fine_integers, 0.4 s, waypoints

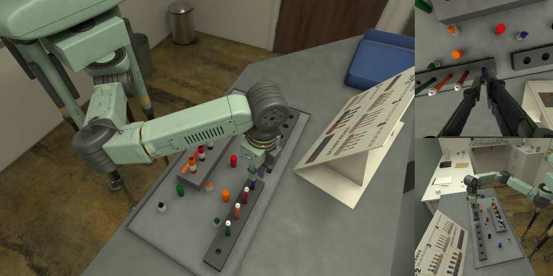R 766 54 122, 0 0 -100, 0 100 0, 9. Base. Camera 934 -261 707, -46 42 -78, 73 69 -5
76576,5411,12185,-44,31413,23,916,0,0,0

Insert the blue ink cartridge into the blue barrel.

75087,5948,20634,-36,31410,11,19,-16,-14,0
